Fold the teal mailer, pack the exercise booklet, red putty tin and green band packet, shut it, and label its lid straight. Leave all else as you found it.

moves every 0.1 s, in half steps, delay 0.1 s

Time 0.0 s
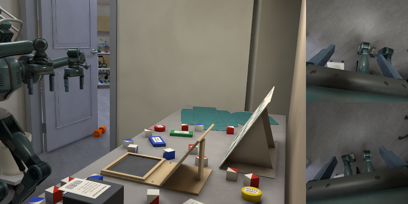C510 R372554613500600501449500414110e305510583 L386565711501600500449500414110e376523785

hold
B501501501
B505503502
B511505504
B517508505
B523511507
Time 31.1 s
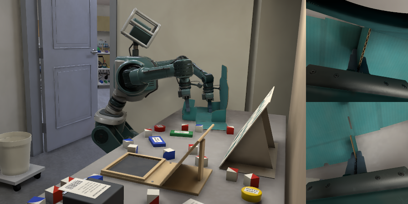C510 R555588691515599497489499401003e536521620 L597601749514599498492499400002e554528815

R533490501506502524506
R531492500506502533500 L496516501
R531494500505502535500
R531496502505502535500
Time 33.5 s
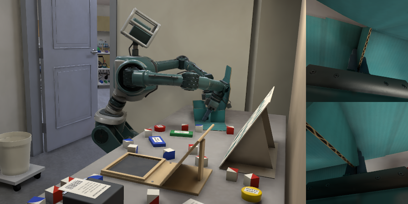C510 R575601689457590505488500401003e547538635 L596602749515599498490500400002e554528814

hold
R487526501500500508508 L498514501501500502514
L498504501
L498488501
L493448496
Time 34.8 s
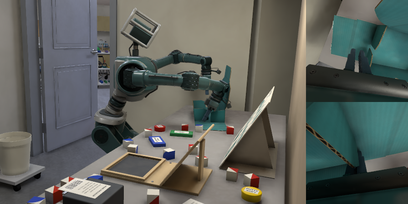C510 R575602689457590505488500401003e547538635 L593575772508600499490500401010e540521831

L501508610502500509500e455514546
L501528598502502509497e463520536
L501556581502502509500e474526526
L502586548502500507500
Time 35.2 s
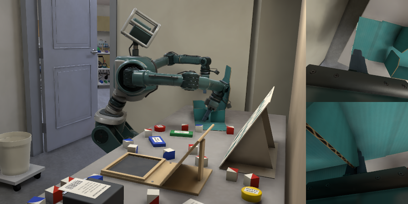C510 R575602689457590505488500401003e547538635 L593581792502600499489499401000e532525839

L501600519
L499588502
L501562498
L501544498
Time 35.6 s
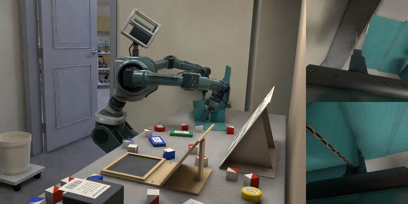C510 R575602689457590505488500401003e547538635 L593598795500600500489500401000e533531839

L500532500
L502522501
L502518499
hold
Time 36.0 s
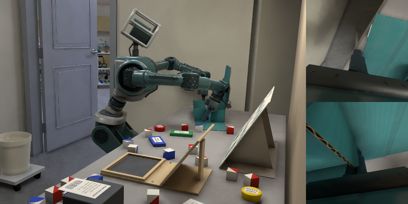C510 R575602689457590505488500401003e547538635 L593602795501600500489500401000e533532839

hold
R494526500500498508500
R500526500500496506500
R506526500501496504500
R509526498501498504500
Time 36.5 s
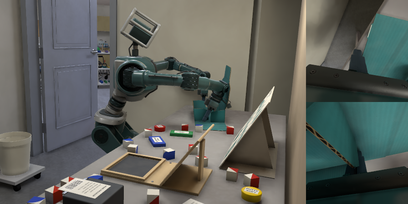C510 R576602689459591505489500401003e547538635 L593602795501600500489500401000e533532839

hold
R501524498
hold
hold
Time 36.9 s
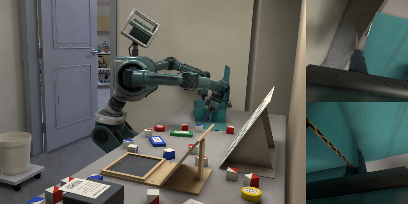C510 R577602689461592505489500401003e547538635 L593602795501600500489500401000e533532839

hold
L499504496499492502500
L500502494499482502500
L499500489e503492497
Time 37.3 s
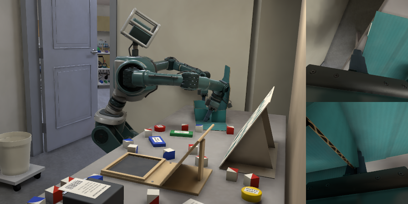C510 R577602689461592505489500401003e547538635 L592602794500600500493500400000e533532839

L501498488501494502500
L503490490500498515500
L503482490499500527500
L503474488499500535500
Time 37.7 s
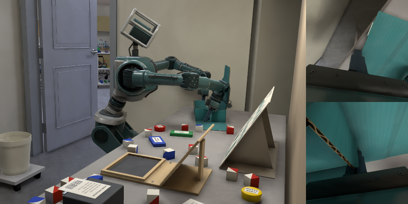C510 R577602689461592504489500401003e547538635 L592601794494600501498501400000e537531836

L502470484499504535500
L504466478499516527500
L503466472498528514500
L503466468498522506500
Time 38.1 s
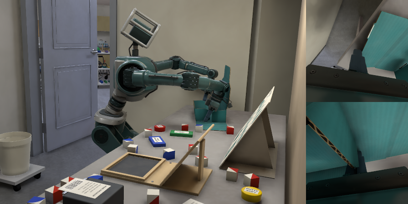C510 R577602689461592504489500401003e547538635 L592595792474596504491501400000e544529829

L503470468
L504478464
L505488458497500497500e510484484
L506496448495496486500e502484494
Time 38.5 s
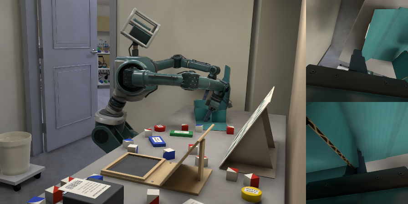C510 R577602689461592504489500401003e547538635 L592588786473596506484501401000e546526826

L506504439494492476500e492494508
L506508439494492467500e488498513
L505512441493496465500e491498510
L507530465497500474500
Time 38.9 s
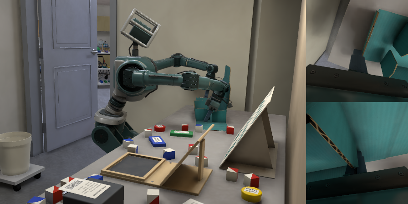C510 R578602689461592504489500401003e547538635 L592588774492600502489501401000e544525827

L508550494497500489500
L507560512499500498500
L504554516
L502542507
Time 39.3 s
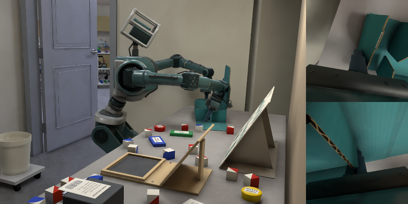C510 R578602689461592504489500401003e547538635 L593597773501600500489500401000e544528829

L502530501
L503506497
L502492494
L500478492
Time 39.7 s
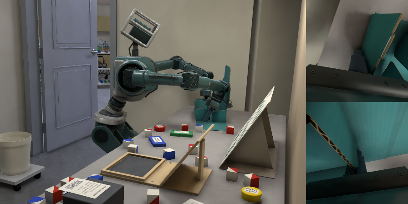C510 R578602689461592504489500401003e547538635 L593600774501600500489500401000e544529829

L501470488
L501466482
L502462478e505478489
L500456469e509474484
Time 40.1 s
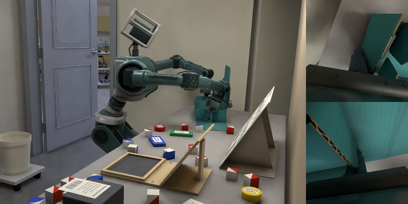C510 R578602689461592504489500401003e547538635 L593594773500600501489501401000e544526828

L501454465
L501452459
L499454456498500499512
L500462452
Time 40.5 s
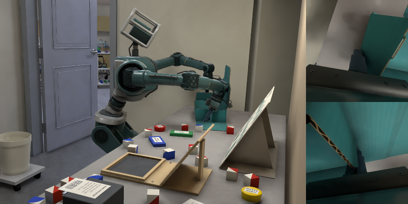C510 R578602689461592504489500401003e547538635 L592584766500600501489501401000e546522824

L499474450500500500525
L500486454
L500494463499500502521
L500500469
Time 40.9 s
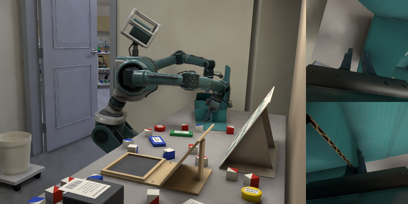C510 R578602689461592505489500401003e547538635 L591579756501600501489501401030e550520818

L500508471e509494482
L500522477498500499500
L502536486
L502544486
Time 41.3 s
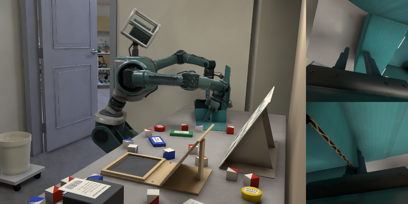C510 R578602689461592504489500401003e547538635 L591581752501600500489500401039e551520816

L501550482501500498496
L506548487500500485500
L513538497499500473494
L519530505497500464500
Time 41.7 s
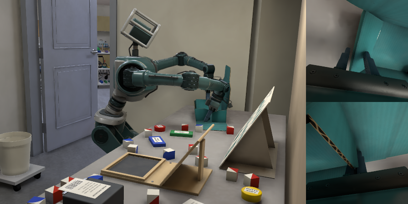C510 R578602689461592505489500401003e547538635 L591588748508600498489499401032e552522816

L522534512498500462493e485502525
L523538516499500465500
L524542519501498465490
L526546519503498466490
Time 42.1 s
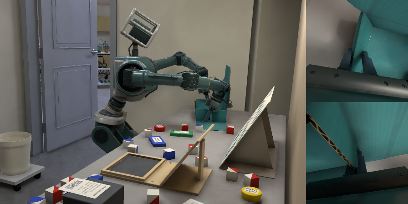C510 R578602689461592505489501401003e547538635 L594590748534594494488498401026e549522821

L523550516502498469490
L521548516503496482490
L515544514503496495478
L513538514
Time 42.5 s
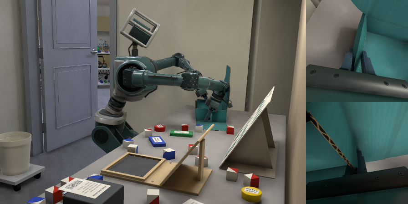C510 R578602690461592506488501401003e547538635 L596592749551586492488498401018e548525823

hold
hold
hold
L511532505
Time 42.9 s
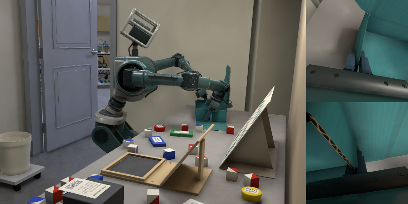C510 R578602690461592506488501401003e547538635 L596593749551586492488498401010e547525823

hold
hold
hold
hold
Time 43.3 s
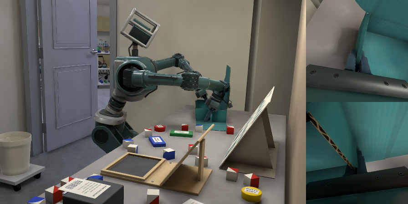C510 R578602690461592506488501401003e547538635 L596593750551586493487499401008e547525823

hold
hold
hold
hold
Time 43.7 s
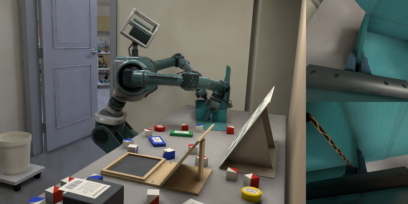C510 R578602690461592506488501401003e547538635 L596593750551586493487499401008e547525823

hold
hold
R493508496499498512513 L516534500501498502507
R497490495 L521536499501500502500
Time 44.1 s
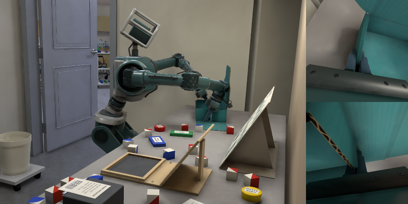C510 R578602690461592506488501401004e547538635 L596593750551586493487499401009e548525823

R516456494 L516536500501500502507
R538418496 L508530502
R548396492500500500500 L501530502
R544404481498500493497e500446516 L501532504501502502500
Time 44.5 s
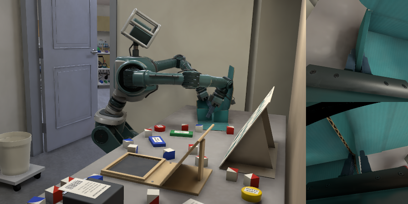C510 R582590688457590505489500401016e548533639 L599597749551586493487499401009e549527822

R528430450498500485500e483450471 L499538504
R508460417497500479497e464462424 L499540504
R491484394497502474500 L501540504
R484496390497502474497 L501538504
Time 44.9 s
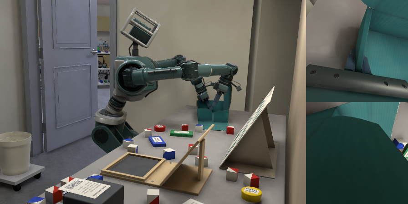C510 R586577676469595504489500401011e542524627 L599598749550587494487500401009e549527821

R483502388497502474500
R484506390497502474497 L501536504500502500507
R485528401497502474500
R488554420496500476500
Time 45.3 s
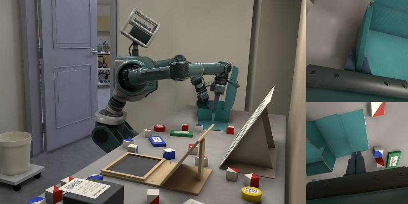C510 R582577653488599502487500401000e526525607 L599598749549587494487500401009e550527821

R496586453496500482500e457528459
R503602482499500489500
R504592499499500496500
R504566501
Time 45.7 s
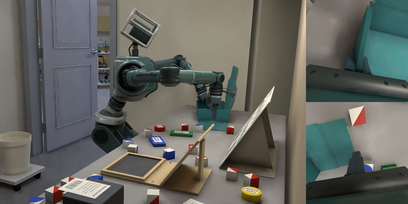C510 R581595644500600500487500401000e521532601 L598598749549587494487500401009e549527821

R504544501
R504532501
R502524501
R502520501
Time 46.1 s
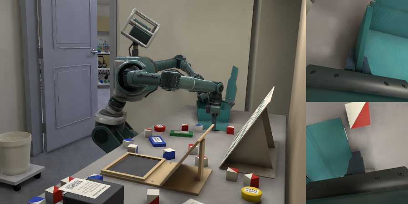C510 R581603644500600500487500401000e521534601 L598598749549587494487500401009e549527821

R502512501
hold
hold
hold
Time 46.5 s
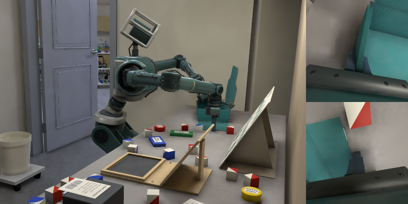C510 R581604644500600500487500401000e521535601 L598598749549587494487500401009e550527821

L501538504
L501540504
hold
hold
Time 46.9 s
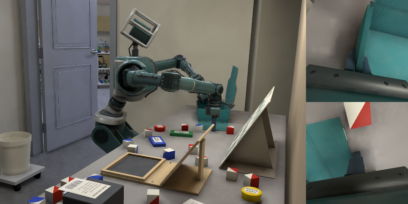C510 R581604644500600500487500401000e521535602 L598598749549587494487500401009e550527821

hold
hold
L503540505
L503542505
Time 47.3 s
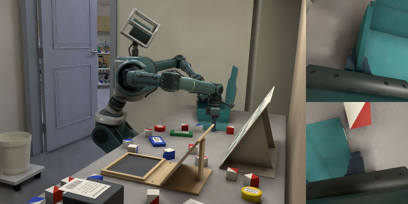C510 R581604644500600500487500401000e521535602 L598598749549587494487500401009e550527821

L503544505
hold
L503544505
hold
